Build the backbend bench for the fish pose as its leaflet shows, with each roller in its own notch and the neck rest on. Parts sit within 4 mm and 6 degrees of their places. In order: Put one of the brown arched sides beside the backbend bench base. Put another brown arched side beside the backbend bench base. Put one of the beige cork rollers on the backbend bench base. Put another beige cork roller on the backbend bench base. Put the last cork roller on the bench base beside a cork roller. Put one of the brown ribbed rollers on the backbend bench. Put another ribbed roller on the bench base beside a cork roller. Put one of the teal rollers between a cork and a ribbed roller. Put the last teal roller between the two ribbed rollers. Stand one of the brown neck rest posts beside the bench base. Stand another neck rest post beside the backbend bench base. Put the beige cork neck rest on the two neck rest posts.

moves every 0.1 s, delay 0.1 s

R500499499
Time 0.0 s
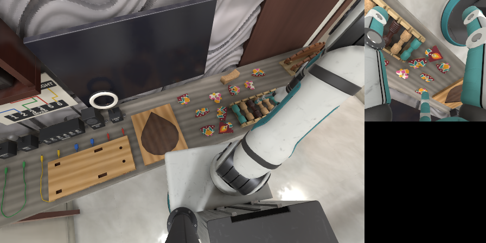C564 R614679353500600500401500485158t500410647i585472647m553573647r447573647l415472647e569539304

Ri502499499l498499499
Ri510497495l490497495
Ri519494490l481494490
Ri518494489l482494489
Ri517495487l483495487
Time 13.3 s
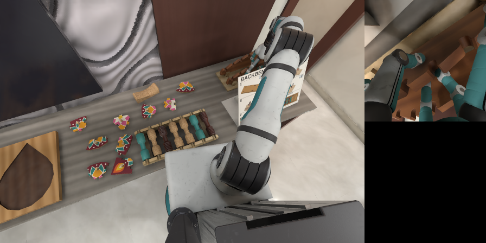C564 R611687431500600500460500592013t500486646i607465634m507514645r493514645l395466636e572584345

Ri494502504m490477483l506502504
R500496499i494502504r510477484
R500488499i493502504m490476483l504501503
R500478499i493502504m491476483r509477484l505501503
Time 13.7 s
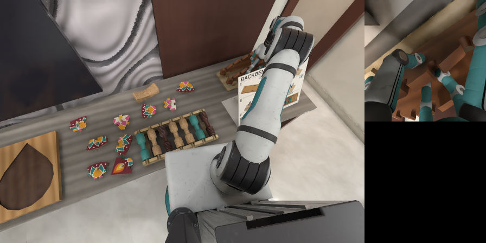C564 R611686431500600500460500592013t500486646i600468639m507514645r493514645l401468640e572584345

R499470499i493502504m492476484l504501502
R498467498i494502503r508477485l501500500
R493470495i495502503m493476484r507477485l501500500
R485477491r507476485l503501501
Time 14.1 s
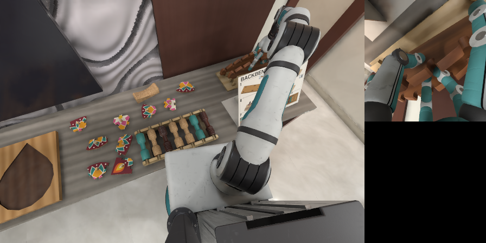C564 R611674431500600500460500592013t500486646i592470644m506513645r494513645l404469642e571578343

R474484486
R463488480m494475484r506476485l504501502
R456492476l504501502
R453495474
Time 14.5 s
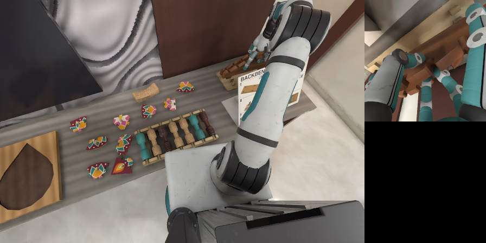C564 R598668424500600500460500592013t500486646i589471645m506513645r494513645l409470644e565565338

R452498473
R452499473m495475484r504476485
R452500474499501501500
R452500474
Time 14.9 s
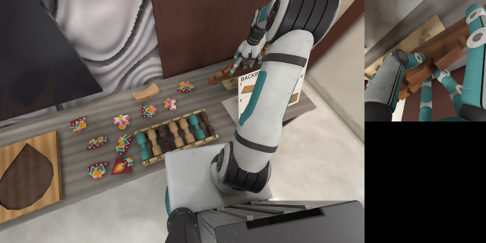C564 R577668413500600500460500592013t500486646i589471645m506513645r494513645l411471645e555552330

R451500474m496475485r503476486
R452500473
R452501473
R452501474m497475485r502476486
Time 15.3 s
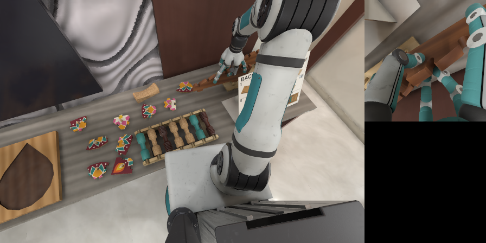C564 R555669402500600500461500592013t500486646i589471645m506513645r494513645l411471645e546544323

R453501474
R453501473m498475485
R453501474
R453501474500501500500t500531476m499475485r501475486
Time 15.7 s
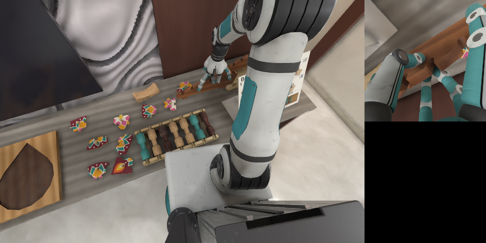C564 R534671391500600500461500592013t500486646i589471645m507513645r494513645l411471645e538539316

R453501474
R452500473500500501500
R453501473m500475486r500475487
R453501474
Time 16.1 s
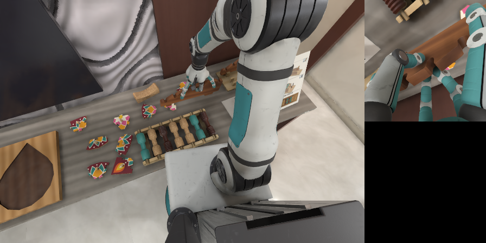C564 R513672379501600500462500592013t500486646i589471645m507513645r493513645l411471645e530537310

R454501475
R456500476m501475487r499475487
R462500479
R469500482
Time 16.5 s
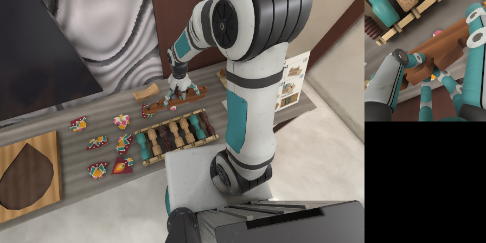C564 R493673369501600500462500592013t500486646i589471645m507513645r493513645l411471645e523536306

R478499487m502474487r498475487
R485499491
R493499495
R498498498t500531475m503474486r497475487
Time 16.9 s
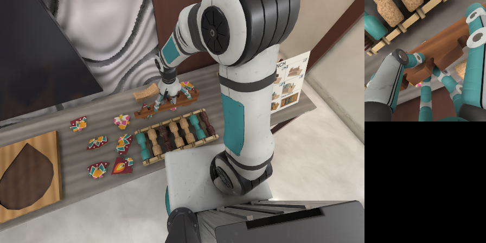C564 R483674364500600500462500592013t500486646i589471645m507513645r493513645l411471645e519536304

hold
hold
Rm504475487r496475488
hold
R502498499500501500500
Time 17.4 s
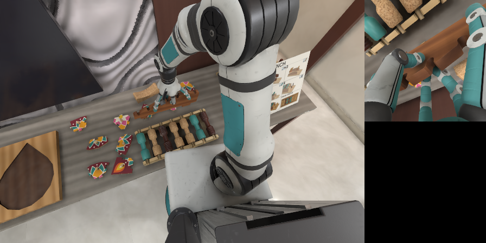C564 R483673364500600500462500592013t500485646i589471645m507512645r493512645l411471645e519536304

R503498500t500532475m505475487r495475488
hold
hold
hold
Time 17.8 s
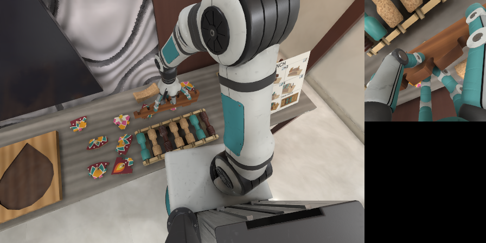C564 R484673364500600500463500593013t500485646i589471645m507512645r493512645l411471645e519536304

Rm506475488r494475488 B500501500
B499504500
B498508500
B498512500
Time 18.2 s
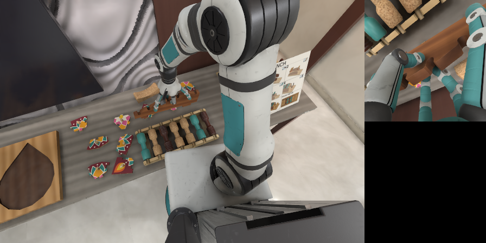C564 R483673364500600500463500593013t500485646i589471645m508512645r492512645l411471645e519536304

Rr493475488 B497517500
B496521500
Rt500533474m507475488 B495525500
B494529500
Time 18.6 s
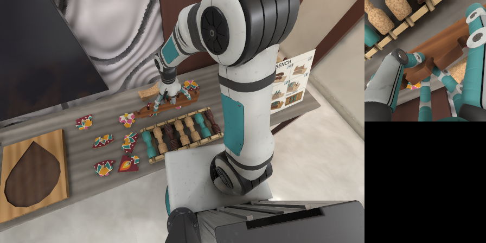C564 R483673364500600500463500593013t500485646i589471645m508512645r492512645l411471645e520536305

B493533500
B492536500
B492540500
B492543500
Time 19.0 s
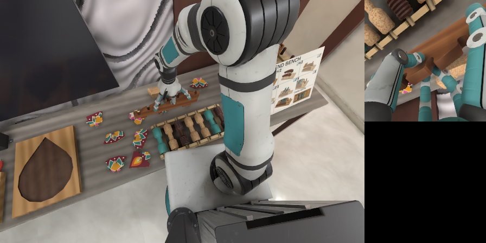C564 R483673364500600500463500593013t500485646i589471645m508512645r492512645l411471645e521536305

B491546500
B490549500
B489552500
B489554500
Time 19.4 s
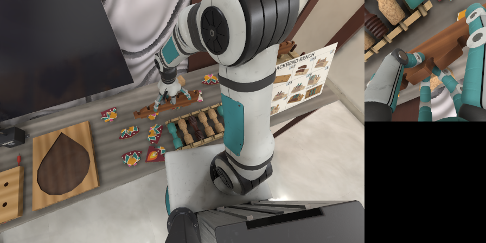C564 R483673364500600500463500593013t500485646i589471645m508512645r492512645l411471645e521536305

B489555500
B489557500
B488558500
B488559500
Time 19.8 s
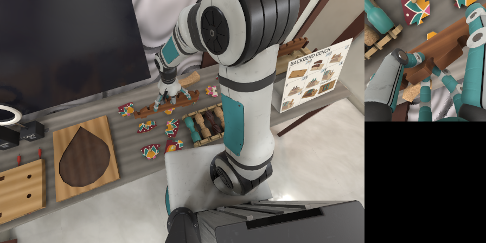C564 R483673364500600500463500593013t500485646i589471645m508512645r492512645l411471645e522536305

B488560500
B488561500
B488561500
B488560500
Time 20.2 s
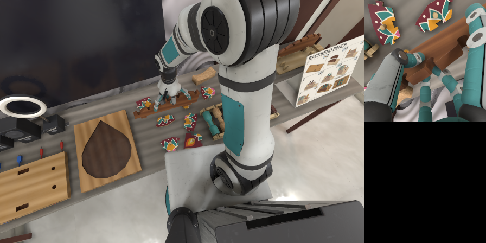C564 R483673364500600500463500593013t500485646i589471645m508512645r492512645l411471645e522536306

B488559500
B488559500
B488558500
B489556500
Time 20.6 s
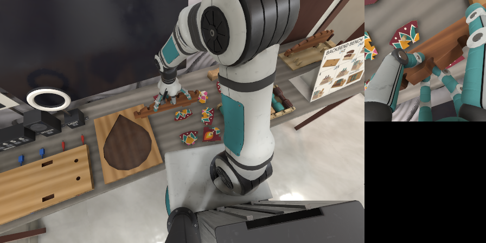C564 R484673364500600500463500593013t500485646i589471645m508512645r492512645l411471645e522536305

B490553500
B490551500
B490549500
B490547500
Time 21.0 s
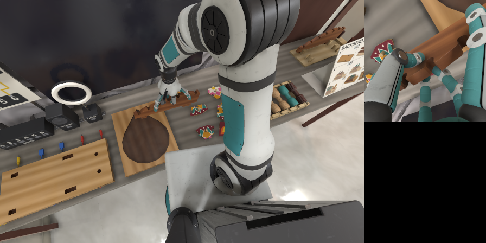C564 R484673364500600500463500593013t500485646i589471645m508512645r492512645l411471645e522536305

B491544500
B492541500
B493537500
Rt500533473r493476489 B493533499
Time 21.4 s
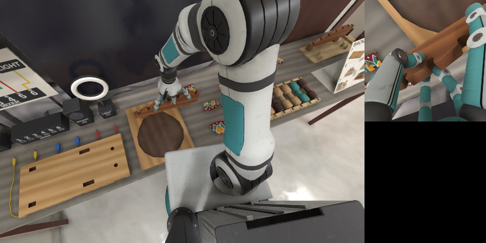C564 R484673364500600500463500593013t500485646i589471645m508512645r492512645l411471645e521536305

B494530500
B495526500
B496521500
B496517500
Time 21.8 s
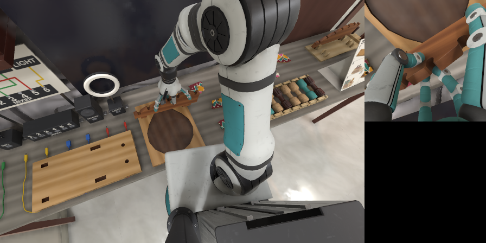C564 R484673364500600500463500593014t500485646i589471645m508512645r491512645l411471645e521536305

R502498499 B497513500
B498509500
B499505500
hold
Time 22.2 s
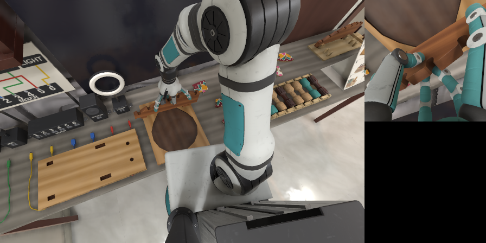C564 R484673364500600500463500593014t500485646i589471645m508512645r491512645l411471645e520536305

hold
hold
hold
R499498498
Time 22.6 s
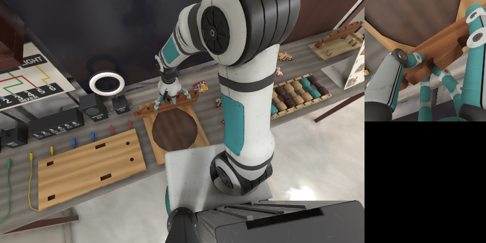C564 R484673364500600500463500593014t500485646i589471645m508512645r491512645l411471645e519536304

R494498495
R487497492
R476496486
R466496481
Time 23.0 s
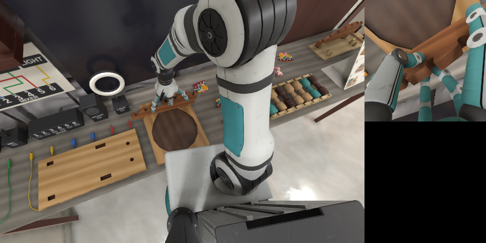C564 R479673362500600500463500593014t500485646i589471645m508512645r491512645l411471645e518536304

R459496477500500499500
R456496476
R455496475501500499500
R455496476501500499500
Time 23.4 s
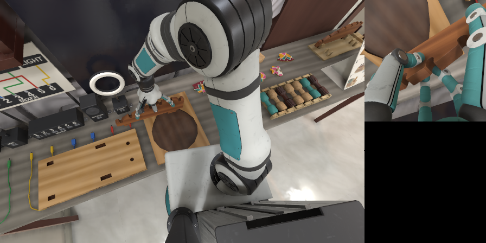C564 R460672352502600501463500593014t500485646i589471645m508512645r491512645l411471645e511537301

R455496475500500499500
R455496475500501499500
R455496476500501499500t500534472m507476489
R456496475500500499500
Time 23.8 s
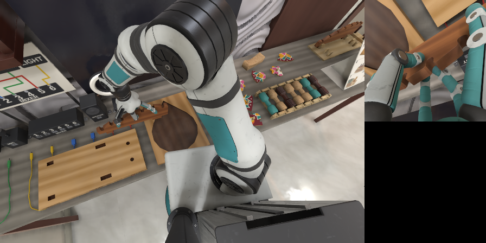C564 R440671341505600502464500593014t500485646i589471645m509512645r491512645l411471645e501540298

R456496475500500499500
R455495475500500499500
R455495476501500499500
R455496475501500499500
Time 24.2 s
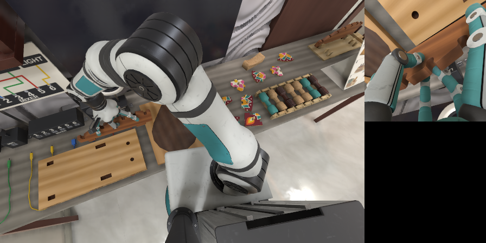C564 R420670331508600502464501593014t500485646i589471645m509512645r491512645l411471645e491545295

R455496475500500499500
R455496476500500499500
R455496476500500499500
R456497475500500499500
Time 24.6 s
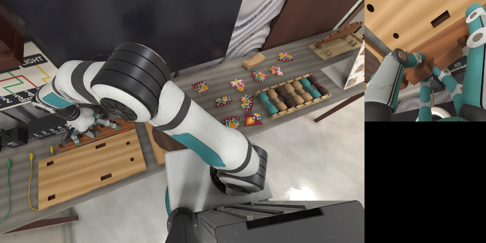C564 R400669320510599503464501593014t500485646i589471645m509512645r491512645l411471645e479554292

R456499475501500499500
R458501476501500499500
R463503479
R469504483
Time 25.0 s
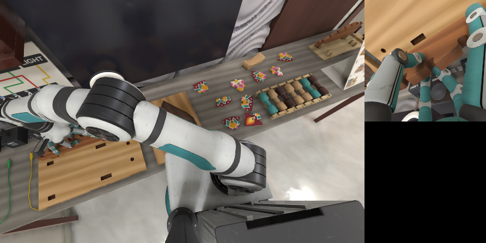C564 R380670310513599504464501593014t500485646i589471645m509512645r491512645l411471645e467568288

R477506487
R484509490
R491514494
R497515498
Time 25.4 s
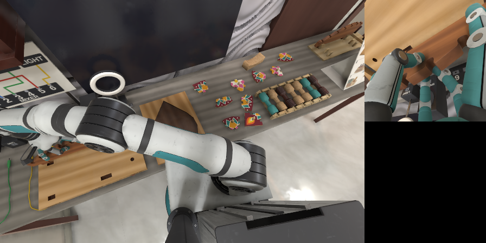C564 R370674305513599504464501593014t500485646i589471645m509512645r491512645l411471645e460580285

R500509500
hold
hold
hold
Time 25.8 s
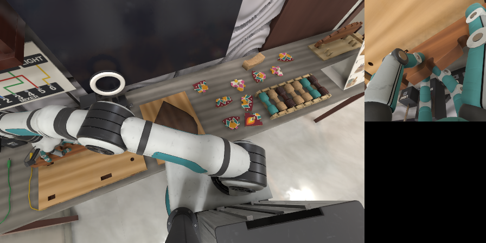C564 R370679305512599504464501593014t500485646i589471645m509512645r491512645l411471645e458584285

hold
R502500500500501500500
R502501500
R502502500
R502503500
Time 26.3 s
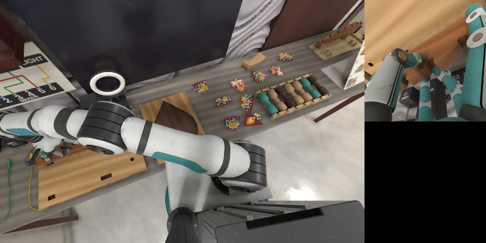C564 R370679305512599503465501594014t500485646i589471645m509512645r491512645l411471645e458584286

R502504500
R501503500
R501503499
R502503499
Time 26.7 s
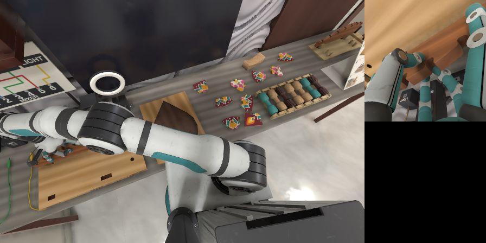C564 R370682305512599504465501594014t500485646i589471645m509512645r491512645l411471645e458585286

R502503499
R501503500
R501503500
R501503500
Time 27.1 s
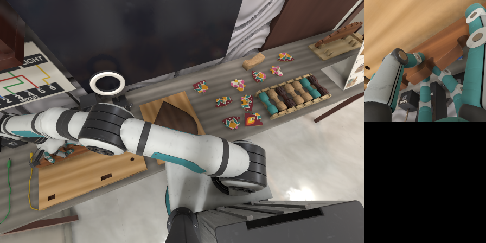C564 R370684305512599504465501594014t500485646i589471645m509512646r491512645l411471645e457586286

hold
R502500499
hold
hold
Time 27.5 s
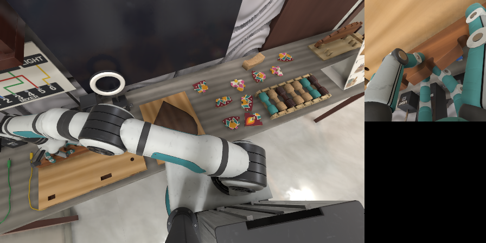C564 R370685305512599504465501594014t500485646i589471645m509512645r491512645l411471645e457587286

Rt500527480m503482492r497482492
Rt500510494m500495498r500494498
Rt500499500m501500500r499500500
Rm501500500r499500500
Rm501500500r499500500
R501499499t500500499m501500500r499500500
R501497499t500498499m503502499r497502499
R501493499t500493500i508497496m506506500r494506500l492498496
R500485499t500489500i513496492m509510500r491510500l485495491
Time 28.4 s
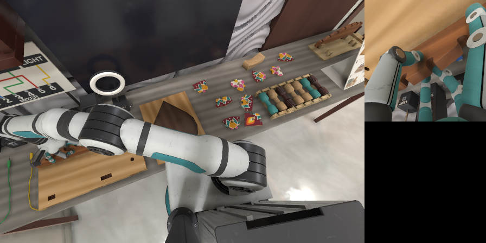C564 R370684305512599504465501594021t500481646i590471645m511515645r490515645l411471645e457587286

R498478499i514495491m506507501r494508501l482494488
R498472499t500496500i513496491m502504501r497504501
R499471499i511496492r500501501l490497492
R505474503500500499500i508497493
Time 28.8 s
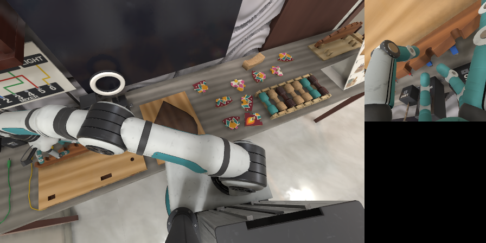C564 R369673305512599504465501594041t500471647i608465633m517523647r483523647l392465633e458583285

R513480508
R524486515500500500500i503499497l498499498
R534490520
R540493524
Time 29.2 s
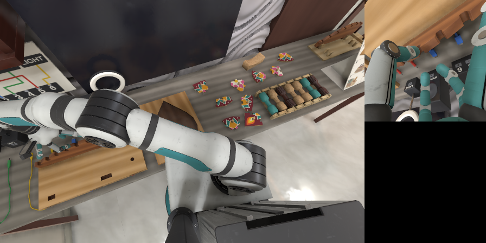C564 R378667311513599504465501594041t500471647i611464631m517523647r483523647l388463630e465571288

R543496526500500501500
R544499527
R545500527
R544501527500499500500
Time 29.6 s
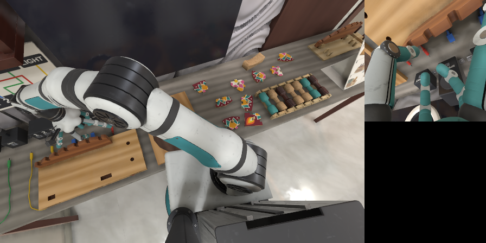C564 R394666321511599503465501594041t500471647i612464630m517523647r483523647l388463629e473560291

R544501527
R545501528500500501500
R545502528
R544502527
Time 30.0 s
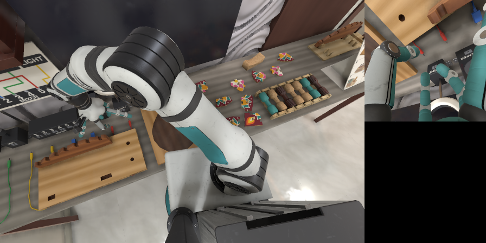C564 R414668334510599503464501593041t500471647i612464630m517523647r483523647l388463629e484550295

R544502526500500500500
R544501527499500501500
R544501527
R544502527500499500500
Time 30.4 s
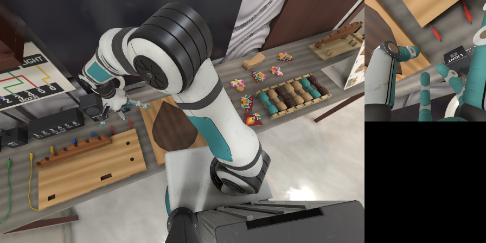C564 R433669346508600502464501593041t500471647i612464630m517523647r483523647l388463629e494545299

R544502527
R544502527500500501500
R544502526
R545502526
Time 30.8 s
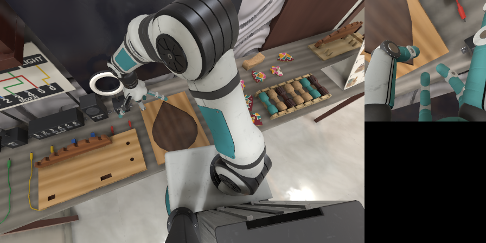C564 R452670358507600501463501593041t500471647i612464630m517523647r483523647l388463629e503541303

R544501527501499500500
R543502526
R540502524500500501500
R534501521
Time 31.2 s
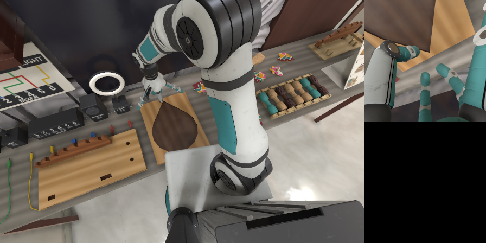C564 R470672370506600502462501593041t500471647i612464630m517523647r483523647l388463629e510540308

R528500517
R520500512
R514500507
R508500503
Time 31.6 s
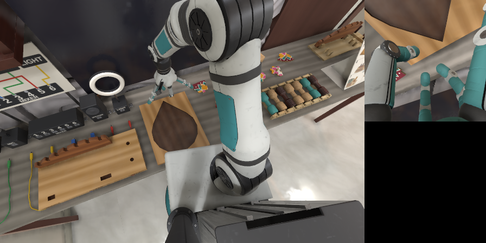C564 R481672376505600501463501593041t500471647i612464630m517523647r483523647l388463629e515540311

hold
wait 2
B500499500
B501495500
B502490500
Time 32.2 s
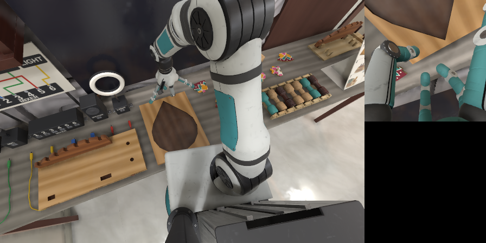C564 R482672377506600502463501593041t500471647i612464630m517523647r483523647l388463629e516540311

B503484500
B505478500
B506473500
B506469500
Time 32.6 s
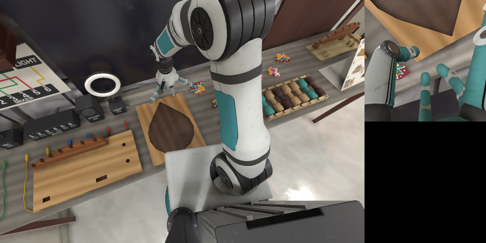C564 R482672377506600502463501593041t500471647i612464630m517523647r483523647l388463629e518540312

B507464500
R501498499 B509459500
B510455500
B510451500
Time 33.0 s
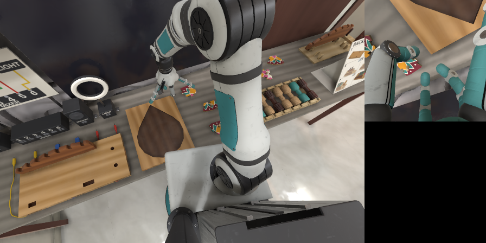C564 R482672377506600502463501593041t500471647i612464630m517523647r483523647l388463629e516540312

B511447500
B512443500
B512440501
B513437501
